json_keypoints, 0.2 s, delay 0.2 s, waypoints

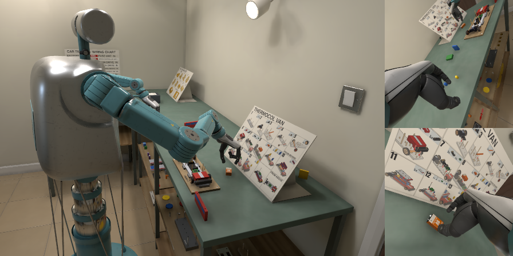R 564 -294 64, 1 0 -100, 77 -64 1, 24, tips 15 20 124, 15 74 126, 7 44 74. L 443 270 112, -2 -1 -100, -69 72 1, 25, tips 15 -19 124, 15 -75 126, 6 -43 74. Base. Camera -153 -1057 600, 52 78 -35, 84 -54 4
{"right": {"points": [563.4, -293.5, 184.4, 547.4, -279.5, 64.2, 581.2, -307.8, 64.5], "thumb": [15.2, 19.7, 124.1], "index": [14.9, 73.8, 125.8], "middle": [6.7, 43.5, 73.5]}, "left": {"points": [445.3, 270.6, 232.2, 427.4, 286.3, 112.4, 458.6, 253.6, 112.0], "thumb": [15.0, -18.7, 124.1], "index": [15.3, -74.8, 125.5], "middle": [6.3, -43.1, 73.9]}, "base": [0.0, 0.0, 0.000]}

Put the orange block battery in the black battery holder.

{"right": {"points": [564.4, -291.2, 154.6, 548.2, -277.2, 34.5, 582.5, -305.8, 34.8], "thumb": [15.0, 19.7, 124.0], "index": [14.9, 74.5, 125.7], "middle": [6.7, 43.6, 73.7]}, "left": {"points": [445.3, 270.6, 232.0, 427.0, 286.7, 112.2, 459.0, 253.2, 111.8], "thumb": [15.2, -18.1, 124.9], "index": [15.4, -75.1, 125.5], "middle": [6.3, -43.1, 74.1]}, "base": [0.0, -0.1, 0.000]}
